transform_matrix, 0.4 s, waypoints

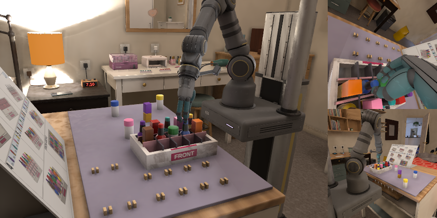R 418 209 113, -3 -7 -100, 69 72 -7, 18, tips 13 25 104, 18 56 105, 3 57 105. Base. Camera 767 843 377, -38 -87 -32, -92 39 2
matrix: -0.726 0.687 -0.032 0.418 0.688 0.723 -0.069 0.209 -0.024 -0.073 -0.997 0.113; gripper: 0.018; thumb: 0.013 0.025 0.104; index: 0.018 0.056 0.105; middle: 0.003 0.057 0.105
base: 0.000 0.000 0.000

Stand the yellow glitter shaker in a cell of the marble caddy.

matrix: -0.725 0.688 -0.026 0.441 0.688 0.723 -0.064 0.136 -0.025 -0.065 -0.998 0.135; gripper: 0.016; index: 0.018 0.054 0.105; middle: 0.003 0.054 0.105
